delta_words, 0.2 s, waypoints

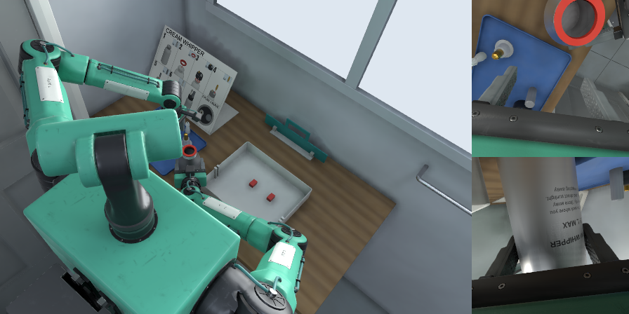R -87 1163 822, -11 31 95, -99 0 -11, 79. L -143 1070 867, 0 100 0, -48 0 -88, 87. Base. Camera 1270, 6 80 59, 100 -7 0

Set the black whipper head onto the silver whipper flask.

R up 1 tipaway 0 close 11 L left 80 down 30 away 70 ccw 3 B500500500
